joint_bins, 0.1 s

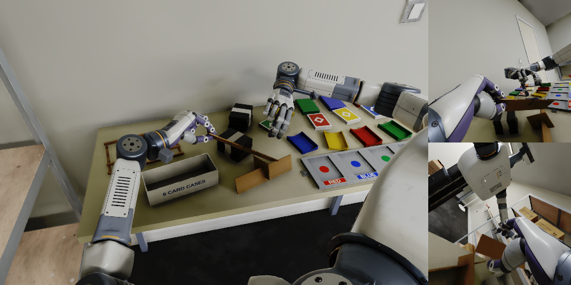R joints 61 50 -60 82 149 -94 -106, 468 -172 163, -15 67 -73, -61 52 60, 68, tips 15 5 124, 24 88 125, 7 88 125, -10 40 66, -21 39 59. L joints 59 34 -58 85 139 -50 -51, 558 -5 198, -20 -76 -62, -31 65 -69, 0, tips 15 -39 124, 23 -52 125, 6 -52 125, -10 -41 57, -22 -41 52. Torso joints 684. Base. Camera 69 378 671, 60 -49 -63, -65 -76 -3

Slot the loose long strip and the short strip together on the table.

130 130 126 132 124 136 140 181 128 128 128 128 128 128 128 128 128 128 128 128 128 128 128 135 137 124 130 126 131 143 0 128 128 128 128 128 128 128 128 128 128 128 128 128 128 128 128 128 128 128
